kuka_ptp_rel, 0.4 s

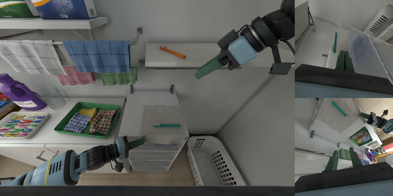R joints 117 55 -64 116 104 -82 11, 444 -174 1242, 34 48 -81, -82 57 0, 34. L joints 40 48 -67 119 34 -6 102, 370 32 882, 42 -88 -23, -22 15 -96, 2. Torso joints 472. Base. Head 0 43. Camera 152 0 1398, 73 0 -68, 0 -100 0

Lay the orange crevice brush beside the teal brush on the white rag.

R: PTP_REL {A1 6.63, A2 -6.81, A3 -1.64, A4 -7.88, A5 -4.46, A6 -5.07, A7 10.88}
L: GRIP(0.0)
